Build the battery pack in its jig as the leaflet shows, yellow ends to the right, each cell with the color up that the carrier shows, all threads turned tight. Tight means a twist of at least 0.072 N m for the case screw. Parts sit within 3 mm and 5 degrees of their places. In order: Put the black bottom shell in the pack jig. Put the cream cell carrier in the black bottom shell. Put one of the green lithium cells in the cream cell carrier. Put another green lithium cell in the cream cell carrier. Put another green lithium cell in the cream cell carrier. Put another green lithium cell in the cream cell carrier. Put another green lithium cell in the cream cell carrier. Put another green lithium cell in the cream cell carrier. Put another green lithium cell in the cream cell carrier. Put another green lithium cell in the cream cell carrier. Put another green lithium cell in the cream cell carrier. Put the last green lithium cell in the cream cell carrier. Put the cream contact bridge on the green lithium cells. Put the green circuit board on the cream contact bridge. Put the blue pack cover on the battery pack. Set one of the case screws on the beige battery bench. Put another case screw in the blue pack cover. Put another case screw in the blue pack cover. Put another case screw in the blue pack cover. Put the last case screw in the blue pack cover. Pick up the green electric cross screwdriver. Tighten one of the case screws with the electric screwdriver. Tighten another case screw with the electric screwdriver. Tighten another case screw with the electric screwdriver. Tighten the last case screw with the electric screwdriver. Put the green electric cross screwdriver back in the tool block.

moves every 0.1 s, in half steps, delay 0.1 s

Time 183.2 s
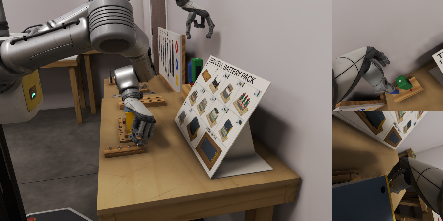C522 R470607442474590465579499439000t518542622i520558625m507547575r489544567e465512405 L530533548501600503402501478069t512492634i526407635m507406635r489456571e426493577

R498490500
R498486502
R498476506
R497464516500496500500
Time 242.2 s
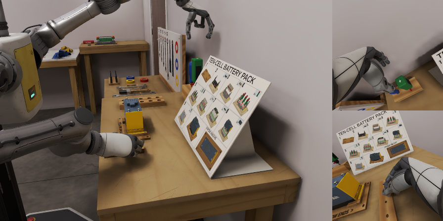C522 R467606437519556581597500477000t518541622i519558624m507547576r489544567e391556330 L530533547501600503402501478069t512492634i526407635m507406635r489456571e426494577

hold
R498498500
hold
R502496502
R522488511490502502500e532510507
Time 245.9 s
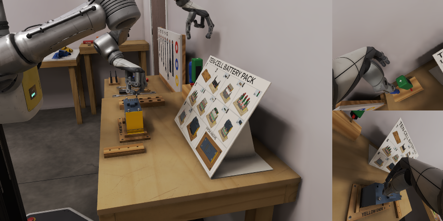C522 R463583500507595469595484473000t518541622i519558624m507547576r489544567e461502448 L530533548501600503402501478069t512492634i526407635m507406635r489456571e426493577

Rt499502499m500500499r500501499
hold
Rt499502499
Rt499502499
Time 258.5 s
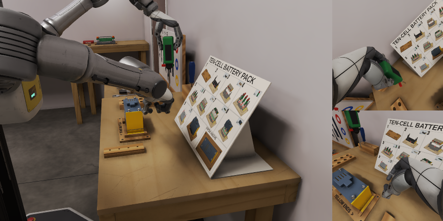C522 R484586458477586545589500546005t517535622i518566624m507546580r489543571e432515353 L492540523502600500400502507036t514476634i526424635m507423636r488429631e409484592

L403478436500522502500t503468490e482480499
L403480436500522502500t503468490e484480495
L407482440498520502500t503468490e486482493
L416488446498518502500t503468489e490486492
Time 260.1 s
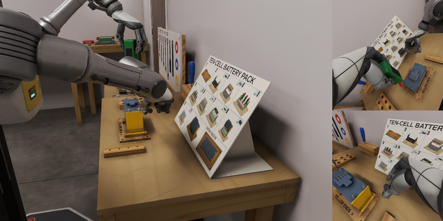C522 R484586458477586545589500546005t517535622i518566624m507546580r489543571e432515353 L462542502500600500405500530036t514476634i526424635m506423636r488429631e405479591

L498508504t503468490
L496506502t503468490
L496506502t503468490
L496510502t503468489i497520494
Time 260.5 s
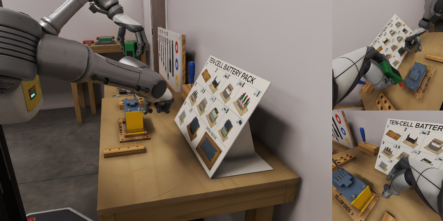C522 R484586458477586545589500546005t517535622i518566624m507546580r489543571e432515353 L462543503501600500405501530036t514476634i526424635m506423635r488429631e405479591

L498512502t503468489
L500514502t503468489
Lt503468490
Lt503468490i498519495
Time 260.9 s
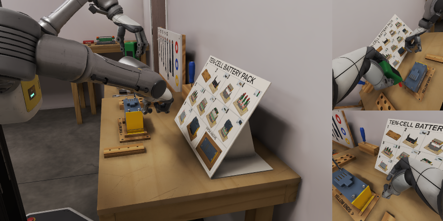C522 R484586458477586545589500546005t517535622i518566624m507546580r489543571e432515353 L463544503501600500405501530036t514476633i525424635m506424635r488429631e406480591

Lt503468490
L496514504t503468490
Lt503468490
Lt503468490
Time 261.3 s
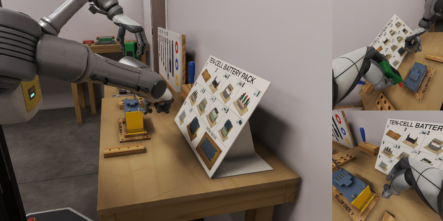C522 R484586458477586545589500546005t517535622i518566624m507546580r489543571e432516353 L462544503501600500405501530036t514476633i525424635m506424635r488429631e406480591

Lt503468490
Lt503468490
L498514502t503468490
Lt503468490
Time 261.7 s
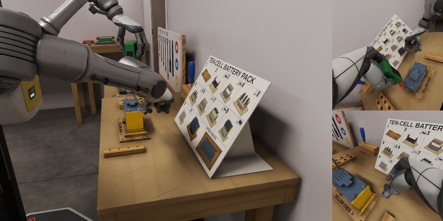C522 R484586458477586545589500546005t517535622i518566624m507546580r489543571e432516353 L462544503501600500405501530036t514476633i525424635m506424635r488429631e406480591

L498514504t503468490
Lt502468490
Lt502468490
Lt502468490
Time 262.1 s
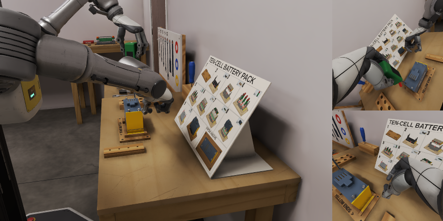C522 R484586458477586545589500546005t517535622i518566624m507546580r489543571e432516353 L462544503501600500405501530036t514476633i525424635m506424635r488429631e406480591

Lt502468490r501502500
Lt502468490
Lt502468490
Lt502468490r501503499
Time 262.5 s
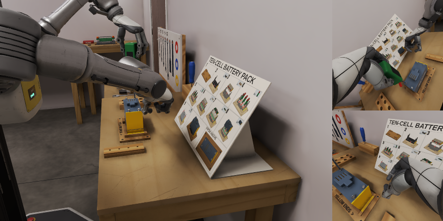C522 R484586458477586545589500546005t517535622i518566624m507546580r489543571e432516353 L463544503501600500405501530036t514476633i525424635m506424635r489429631e406480591

Lt502468490
Lt502468490
Lt502468490
Lt502468490
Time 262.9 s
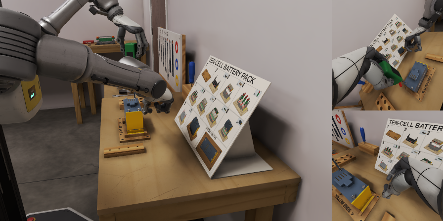C522 R484586458477586545589500546005t517535622i518566624m507546580r489543571e432516353 L463544503501600500405501530036t514476633i525424635m506424635r489429631e406480591

Lt502468490
Lt502468490
Lt502468490
Lt502468490
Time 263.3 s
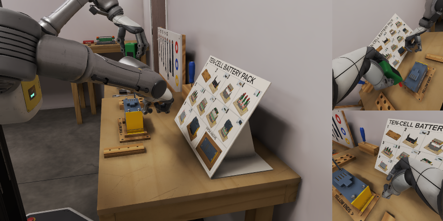C522 R484586458477586545589500546005t517535622i518566624m507546580r489543571e432516353 L463544503501600500404501529036t514476633i524424635m506424635r489429631e406480591

L498506502t502468490
L498498502t502468490i499520494
L496496502t502468490
Lt501468490
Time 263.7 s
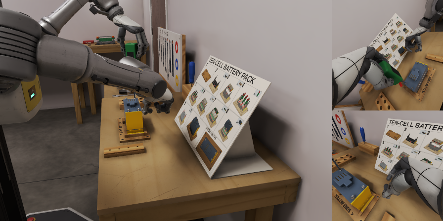C522 R484586458477586545589500546005t517535622i518566624m507546580r489543571e432516353 L463544503500600500404500528036t514475633i524423636m506423635r489429631e406480591

L494496504500496500500t501468490i498521494
L496498504500486498500t501469490
L496494502500488498500t501468490
L496486500500498500500t501468490
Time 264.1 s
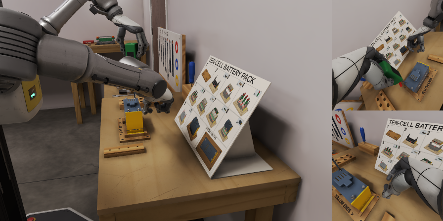C522 R484586458477586545589500546005t517535622i518566624m507546580r489543571e432515353 L462544503501600500402501521036t514476633i524424636m506423635r489429631e406478589

L498478502500510500500t501468490
L498472504500518500500t501468490
L496476504500516498500t501468490
L496482502500510498500t501468490
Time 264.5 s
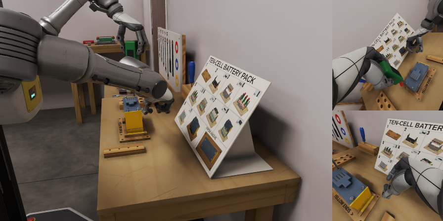C522 R484586458477586545589500546005t517535622i518566624m507546580r489543571e432515353 L463542503500600500404500528036t514476634i524424636m506423636r489429631e405479590

Lt501468490
Lt501468490
Lt501468490
Lt501468490
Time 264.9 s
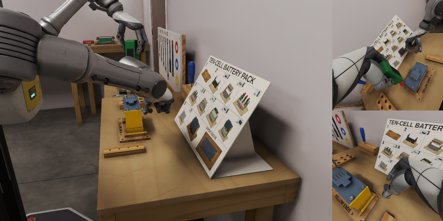C522 R484586458477586545589500546005t517535622i518566624m507546580r489543571e432515353 L463541503500600499404500529036t514475634i524423636m506423636r489429631e405479591

Lt500469490
Lt500469490
Lt500469490e498498500
L496494502t500469490
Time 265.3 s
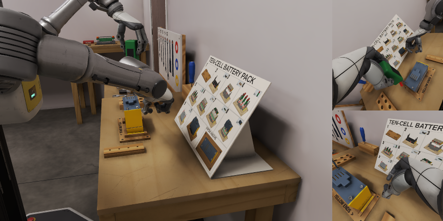C522 R484586458477586545589500546005t517535622i518566624m507546580r489543571e432515353 L463541503500600500404500529036t514475634i523423636m505423636r489429631e405479591

L496500502t500469490
L496504502t500469490
L498508502t500469490
L498506502t500469490
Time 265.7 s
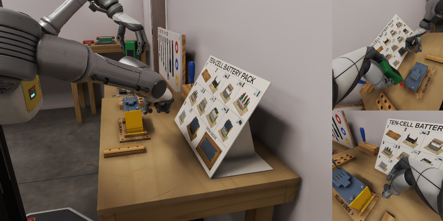C522 R484586458477586545589500546005t517535622i518566624m507546580r489543571e432515353 L463542503500600499404500529036t514475634i523423636m505423636r489429631e405479591

Lt499469490
Lt499469490
Lt499469490
Lt499469490
Lt499469490
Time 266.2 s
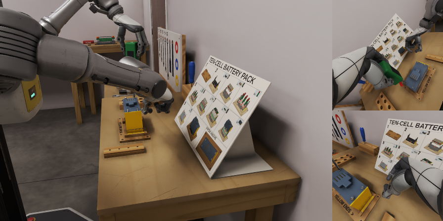C522 R484586458477586545589500546005t517535622i518566624m507546580r489543571e432515353 L463543503500600499404500529036t514475634i523423636m505423636r489429631e405479591

L498496500t499469490i500521494
L508496498500496500500t499469490
L518494497500488498500t499469490
L522494497500486498500t499469490
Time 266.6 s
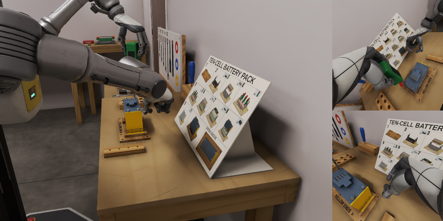C522 R484586459477586544589500546005t517535622i518566624m507546580r489543571e432515353 L465544503500600500403500524036t514475634i525423636m506423636r489428631e407479589

L522492497500486498500t499469490m500512495
L514494499t499469490r500504499
Lt499468490
L496496504500500498500t499468490
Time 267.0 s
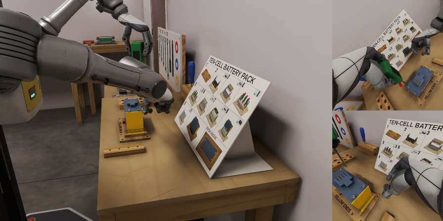C522 R484586458477586545589500546005t517535622i518566624m507546580r489543571e432515353 L468543502500600500402500518036t514476634i526424636m506423635r489428631e408478586

L494492504t499468490
L496490502t499468490
L498490500t499468490
L498492500t499468490
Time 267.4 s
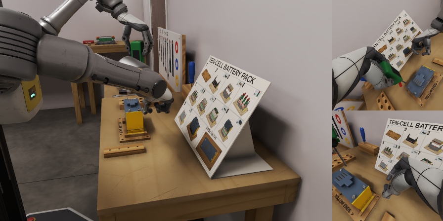C522 R484586458477586545589500546005t517535622i518566624m507546580r489543571e432515353 L468542502501600500402501518036t514476634i526424636m506423635r489429631e408478586

Lt499468490
Lt499468489
Lt499468489
L494496502t499468489
L486490503500506500500t499468489
L478486503500514500500t499468490
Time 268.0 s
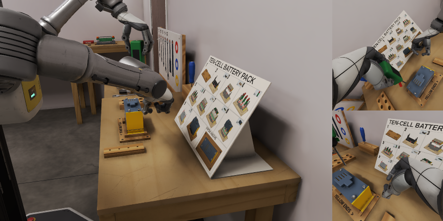C522 R484586458477586545589500546005t517535622i518566624m507546580r489543571e432515353 L467541502501600500402501519036t514476634i526424636m506424635r489429631e407478587

L470486505500518500500t499468490
L470494507500518500500t499468490
L480496505t499468489
L492498502t499467489m500511496e498500502
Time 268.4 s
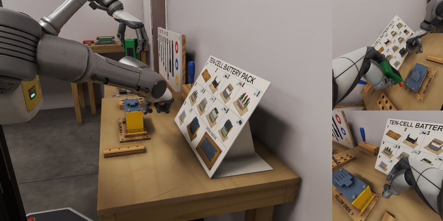C522 R484586458477586545589500546005t517535622i518566624m507546580r489543571e432515353 L463540503501600500405501530036t514476634i526424635m506424635r489429631e405479590

Lt499467489e500498498
Lt499468489
Lt499468490
L498502502t499468490
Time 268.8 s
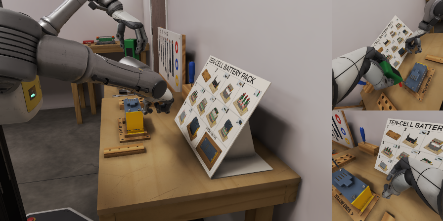C522 R484586458477586545589500546005t517535622i518566624m507546580r489543571e432516353 L463540502501600500405501530036t514476634i526424635m507424635r489429631e405479591

L498508502t499468489
L498510500t499467489
L496510500t500467489
L496508500t500468490
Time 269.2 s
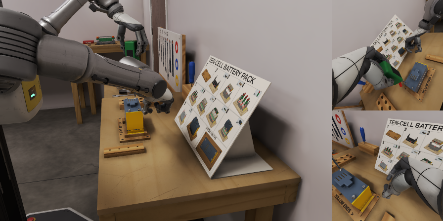C522 R484586458477586545589500546005t517535622i518566624m507546580r489543571e432515353 L463542502501600500405501530036t514476634i526424635m507424635r489429631e405479591

L496506502t500468490
L498506502t500468490
L498506502t500467489
L498510502t500467489
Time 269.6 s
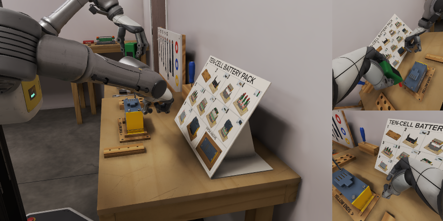C522 R484586458477586545589500546005t517535622i518566624m507546580r489543571e432515353 L463544502501600500405501530036t514476634i526424635m507424635r489429631e406480590

L498512502t500468490
Lt500468490
Lt500468490
Lt500468490
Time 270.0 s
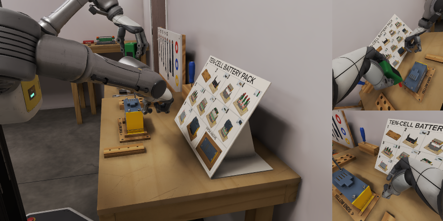C522 R484586458477586545589500546005t517535622i518566624m507546580r489543571e432516353 L463544502501600500405501530036t514476634i526425635m507424635r489429631e406480590

Lt500468490
Lt500468490
Lt500468490
Lt500468490i497519494
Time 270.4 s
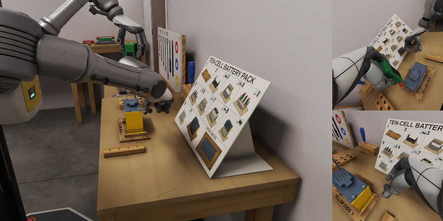C522 R484586458477586545589500546005t517535622i518566624m507546580r489543571e432516353 L463544502501600500404501529036t514476634i525424635m507424635r489429631e406480590

Lt500468490
Lt500468490i498520494
Lt500468490
Lt500468490
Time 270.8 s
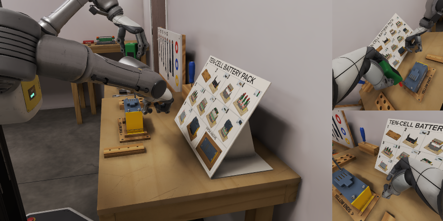C522 R484586458477586545589500546005t517535622i518566624m507546580r489543571e432516353 L463544502501600500404501528036t514476634i524423635m506424635r488430631e406480590

L496502502t500468490
L496496504t500468490m500511497
L498494504t500468490
Lt500468490
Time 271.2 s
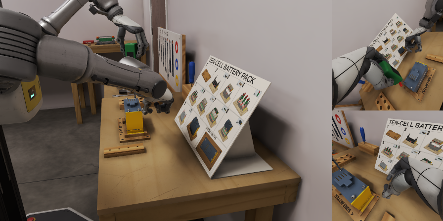C522 R484586458477586545589500546005t517535622i518566624m507546580r489543571e432516353 L463544502500600500404500528036t514476634i524423635m506424635r488429631e406480590

L496494502500496500500t499468490
L496494502500484500500t499468490
L496490502500486500500t499468490
L496486502t499468490e496490494
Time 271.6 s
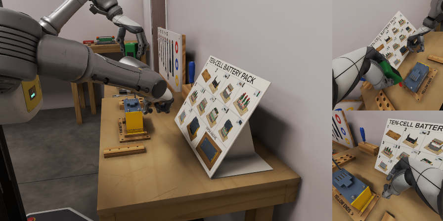C522 R484586458477586545589500546005t517535622i518566624m507546580r489543571e432515353 L463544502500600500402500520036t514476634i525424635m507424635r489429631e406478588

L496486502t499468489
Lt499468489
Lt499468489
Lt499468490
Lt499468490
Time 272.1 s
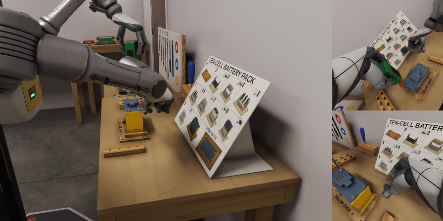C522 R484586458477586545589500546005t517535622i518566624m507546580r489543571e432515353 L463543502500600500402500521036t514476634i525424635m507424635r489429631e405477588

L492486500500502498500t499468490
L482474499500504498500t499468489
L464478496500510500500t499468489
L446494494500516500500t499468490
L456502494500514500500t499468490
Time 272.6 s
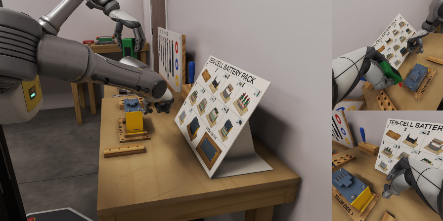C522 R484586458477586545589500546005t517535622i518566624m507546580r489543571e432515353 L458539501501600500403501525036t514476634i525424635m507424635r489429631e402476590

Lt499468490
L496498500498502502500t499468490
Lt499468490
Lt499468490r501504499
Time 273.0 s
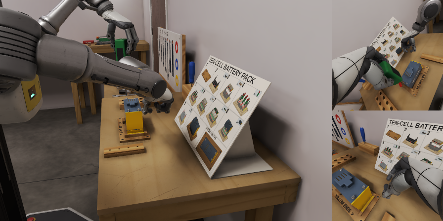C522 R484586458477586545589500546005t517535622i518566624m507546580r489543571e432515353 L454540501500600499405500530036t514476634i525424635m507424635r489429631e402476591

L494502502t499468490
L494510498t499468490
L496512498t499467490
L496510500t499467490
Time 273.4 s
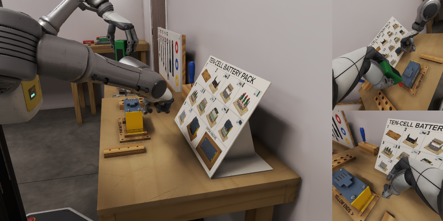C522 R484586458477586545589500546005t517535622i518566624m507546580r489543571e432515353 L454542500500600499405500530036t514476634i525424635m507424635r489429631e403477590

L496508502t499467490
L496510502t499467490i498519495
L498514502t499467490
L498518504t499467490e504502496
